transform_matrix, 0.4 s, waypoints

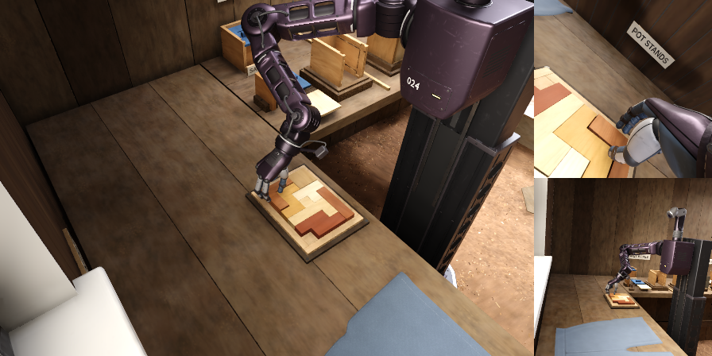R 432 -128 45, 0 3 -100, 100 0 0, 27, tips 12 20 105, 20 59 106, 5 59 105, -9 36 47, -18 35 43. Base. Camera 826 423 795, -39 -58 -72, -82 57 -1
matrix: 0.004 1.000 0.001 0.432 1.000 -0.004 0.031 -0.128 0.031 0.001 -1.000 0.045; gripper: 0.027; thumb: 0.012 0.020 0.105; index: 0.020 0.059 0.106; middle: 0.005 0.059 0.105; ring: -0.009 0.036 0.047; little: -0.018 0.035 0.043
base: 0.000 0.000 0.000

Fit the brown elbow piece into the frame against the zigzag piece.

matrix: 0.003 1.000 0.001 0.432 1.000 -0.004 0.031 -0.128 0.031 0.001 -1.000 0.045; gripper: 0.072; thumb: 0.013 -0.003 0.105; index: 0.020 0.081 0.106; middle: 0.005 0.082 0.105; ring: -0.009 0.034 0.051; little: -0.018 0.034 0.047
